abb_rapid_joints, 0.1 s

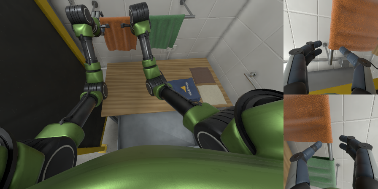R joints -16 50 93 -6 -105 9, 815 -47 1428, 98 9 -20, 20 -1 98, 44, tips 0 -31 145, 12 30 146, -12 30 146. L joints -3 50 94 6 -106 -3, 827 151 1427, 96 -19 -21, -21 1 -98, 45, tips 0 32 146, 12 -31 147, -12 -31 146. Torso joints 763. Base. Head -8 62. Camera 100 -8 1749, 46 -7 -88, -14 -99 0
T_ROB_R: MoveAbsJ [-16.3,50.1,93.0,-6.2,-104.5,8.5], vmax, fine, tool0;
T_ROB_R: g_MoveTo 44.4;
T_ROB_R: Set_thumb [0.0,-31.4,144.9];
T_ROB_R: Set_index [11.5,30.0,146.4];
T_ROB_R: Set_middle [-11.5,30.0,146.3];
T_ROB_L: MoveAbsJ [-3.1,49.7,94.3,6.2,-106.0,-3.3], vmax, fine, tool0;
T_ROB_L: g_MoveTo 45.2;
T_ROB_L: Set_thumb [0.0,31.7,145.7];
T_ROB_L: Set_index [11.5,-30.7,146.6];
T_ROB_L: Set_middle [-11.5,-30.7,146.5];
Set_torso [762.6];
Set_base [0.0,0.0,0.0];
Set_head [-7.9,62.0];

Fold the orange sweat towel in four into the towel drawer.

T_ROB_R: MoveAbsJ [-15.7,53.9,86.7,-4.9,-106.1,9.0], vmax, fine, tool0;
T_ROB_R: g_MoveTo 44.6;
T_ROB_R: Set_thumb [0.0,-31.3,145.0];
T_ROB_R: Set_index [11.5,30.0,146.0];
T_ROB_R: Set_middle [-11.5,29.6,146.2];
T_ROB_L: MoveAbsJ [-3.0,53.5,88.0,6.5,-107.6,-3.1], vmax, fine, tool0;
T_ROB_L: g_MoveTo 44.8;
T_ROB_L: Set_thumb [0.0,31.7,145.3];
T_ROB_L: Set_index [11.5,-30.9,146.7];
T_ROB_L: Set_middle [-11.5,-30.2,146.5];
Set_base [-0.2,0.0,0.0];
